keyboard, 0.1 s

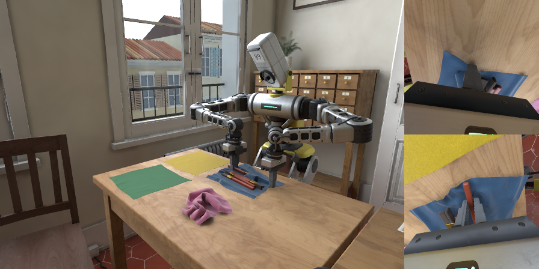R 152 450 1149, 0 100 -1, 85 0 52, 13. L 287 456 965, -1 100 1, -74 0 -67, 0. Base. Camera 1210, 0 24 97, 100 1 0

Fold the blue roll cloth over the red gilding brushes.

R> a1 w2 x13
